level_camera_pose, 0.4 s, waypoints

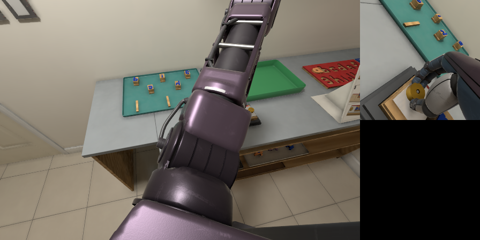R 119 542 425, -2 100 2, -50 -2 87, 19, tips 8 24 104, 20 55 105, 6 57 105, -9 34 51, -18 34 46. Base. Head -74 53. Camera 594, 0 80 60, 100 0 0
R530635356498600502450498587019t500500500i500500500m500500500r500500500l500500500 B500500500 E500500

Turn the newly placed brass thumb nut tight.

R530636356499600502481498598003t512535482i497483494m498480491r500500497l500500498
